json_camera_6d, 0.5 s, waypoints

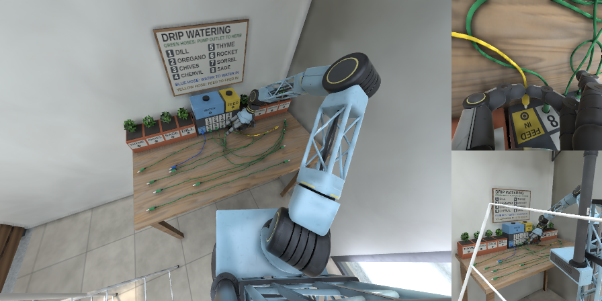R 89 -148 1076, -36 57 74, -86 9 -49, 0, tips 0 -14 158, 30 102 173, 0 9 161, -30 102 173. Base. Head -2 54. Camera 1605, 0 -59 -81
{"arm": {"position": [0.089, -0.148, 1.076], "rotation": [0.347, 0.816, -0.463, -0.865, 0.087, -0.495], "gripper": 0.000, "thumb": [0.000, -0.014, 0.158], "index": [0.030, 0.102, 0.173], "middle": [0.000, 0.009, 0.161], "ring": [-0.030, 0.102, 0.173]}, "base": [0.000, 0.000, 0.000], "head": [-0.028, 0.938]}

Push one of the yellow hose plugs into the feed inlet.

{"arm": {"position": [0.088, -0.161, 1.077], "rotation": [0.314, 0.834, -0.453, -0.874, 0.067, -0.482], "gripper": 0.000, "thumb": [0.000, -0.010, 0.155], "index": [0.030, 0.095, 0.176], "middle": [0.000, 0.001, 0.157], "ring": [-0.030, 0.096, 0.176]}, "base": [0.000, 0.000, 0.000], "head": [-0.028, 0.938]}
